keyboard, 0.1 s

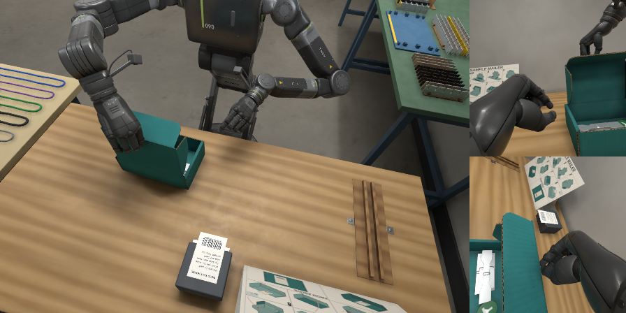R -230 534 408, 0 100 0, 62 0 -79, 0, tips 15 41 124, 21 51 126, 4 50 125, -12 50 122, -28 53 109. L -11 615 539, -67 57 -47, -1 63 78, 0, tips 15 -36 124, 16 -56 126, 6 -44 74, -10 -40 66, -21 -39 60. Base. Camera 762, 4 82 57, 100 -5 0

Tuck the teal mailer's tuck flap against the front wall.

R> d4 f3 w10
